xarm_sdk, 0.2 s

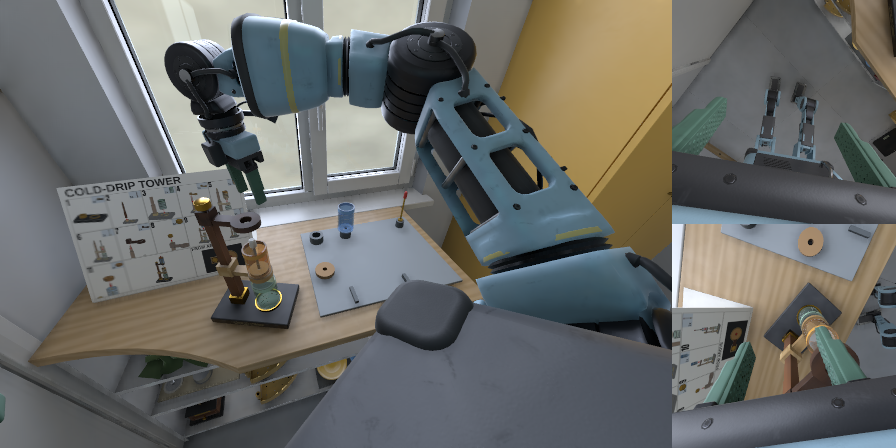R 572 -256 299, 1 -12 -99, -100 1 -1, 62. L 350 105 351, 0 0 -100, 0 -100 0, 110. Base. Head -48 36. Camera 164 -65 517, 54 -60 -59, -74 -67 0
right.set_servo_cartesian([571.9, -255.6, 298.6, -179.5, -7.0, -90.8])
right.set_gripper_position(480)
left.set_servo_cartesian([350.0, 104.9, 351.1, 179.9, 0.0, -0.1])
left.set_gripper_position(850)
base.move(0.0, 0.0, 0.0)
head.move(-48.1, 36.0)

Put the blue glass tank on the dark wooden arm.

right.set_servo_cartesian([563.1, -311.7, 275.5, -179.4, -11.7, -72.3])
right.set_gripper_position(518)
left.set_servo_cartesian([349.6, 105.2, 351.5, 179.9, 0.0, -0.1])
base.move(0.1, 0.1, 0.0)
